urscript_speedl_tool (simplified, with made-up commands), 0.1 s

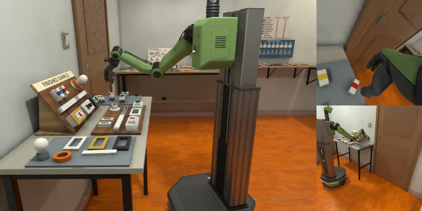R -337 280 1560, 1 100 3, -61 -2 79, 56, tips 14 11 124, 24 82 125, 6 82 125, -10 40 66. Base. Camera 1200, 0 28 96, 100 1 0

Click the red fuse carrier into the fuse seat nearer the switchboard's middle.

speedl(in_tool([0.011, -0.013, 0.163, 0.03, 0.08, 0.00]), a=5)
rq_move(106)
set_thumb([0.000, 0.000, 0.000])
set_index([0.000, 0.000, 0.000])
set_middle([0.000, 0.000, 0.000])
set_ring([0.000, 0.000, 0.000])
set_base([0.000, 0.000, 0.00])
